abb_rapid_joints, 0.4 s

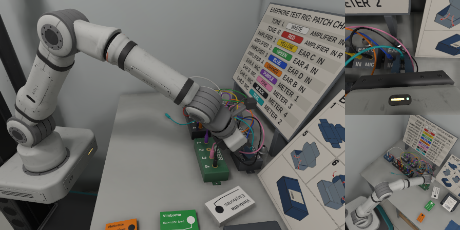R joints 8 33 87 37 30 -56, 778 -35 859, 60 21 -77, 35 -94 1, 10. Torso joints 292. Camera 640 -533 1281, -14 84 -53, 99 15 -1
MoveAbsJ [8.1,32.7,86.6,37.0,29.6,-56.4], vmax, fine, tool0;
g_MoveTo 10.2;
Set_torso [292.4];

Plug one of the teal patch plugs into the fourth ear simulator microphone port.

MoveAbsJ [8.1,32.7,86.6,36.8,29.9,-56.2], vmax, fine, tool0;
g_MoveTo 20.2;
